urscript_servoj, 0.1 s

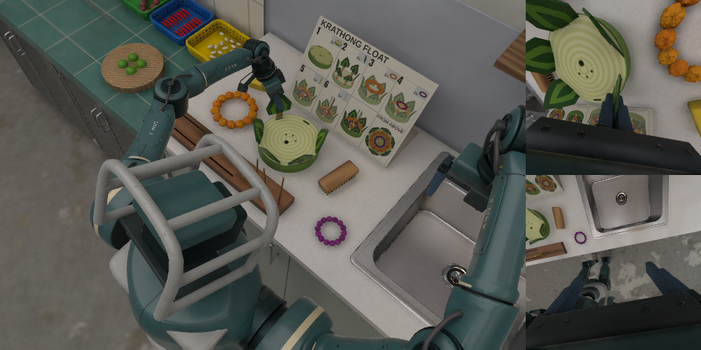R joints -12 146 39 72 -37 115 -159, 371 -305 1456, 0 0 -100, 0 -100 0, 110. L joints 86 35 -96 43 -64 74 -24, 629 293 1009, 9 -37 -92, 47 83 -29, 5. Torso joints 492. Base. Camera -86 -271 2109, 38 34 -86, 66 -75 0
servoj([-0.2063, 2.5545, 0.6793, 1.2611, -0.6521, 2.0051, -2.7698]) # right
rq_move(0) # right
servoj([1.4948, 0.6134, -1.6809, 0.7499, -1.1180, 1.2919, -0.4232]) # left
rq_move(243) # left
set_torso([0.492])
set_base([0.000, 0.000, 0.0000])

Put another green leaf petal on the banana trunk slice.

servoj([1.4855, 0.6108, -1.6800, 0.7447, -1.1181, 1.2849, -0.4285]) # left
rq_move(255) # left
